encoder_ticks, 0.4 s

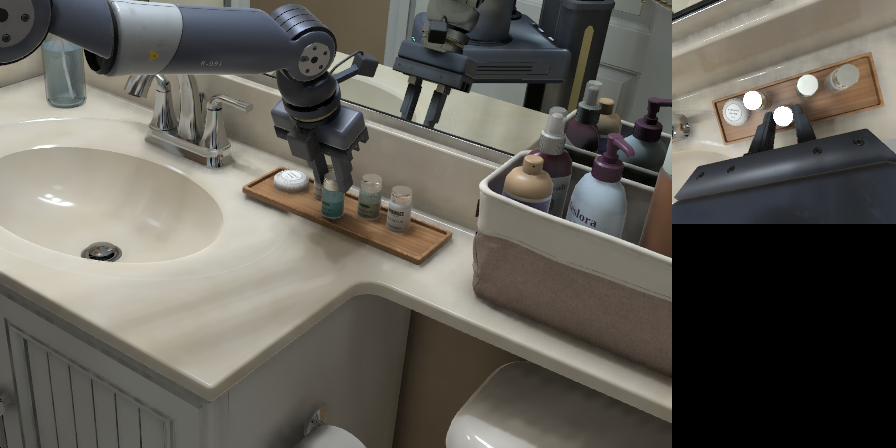R joints 66 65 33 10 58 155, 384 -659 62, 29 -30 -91, -71 -71 0, 28. Torso joints 491. Camera -612 -444 578, 85 -19 -50, -18 -98 7
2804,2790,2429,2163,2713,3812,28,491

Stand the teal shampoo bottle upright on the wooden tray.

2804,2791,2428,2163,2713,3812,43,491
